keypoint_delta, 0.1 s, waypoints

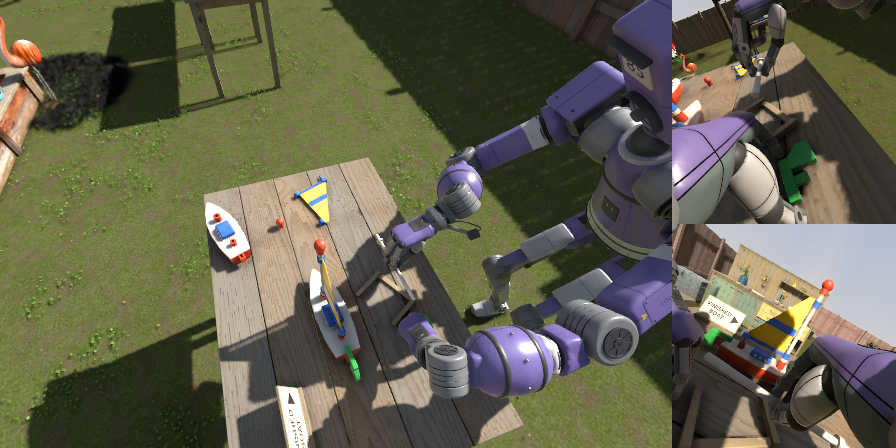R 140 720 435, -34 90 -26, -86 -41 -29, 5, tips 15 35 125, 24 55 126, 6 55 126, -10 43 56. L 198 798 276, 23 97 12, 46 -1 -89, 45, tips 15 -6 124, 15 -87 125, 6 -44 74, -10 -40 66. Base. Camera 812, -1 79 62, 100 1 0

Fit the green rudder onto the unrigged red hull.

R501499500494499500503503503t500512496i499494498m500494497r500499500 L500501499495500510504499493t500494500i500507500m500500499r499500500
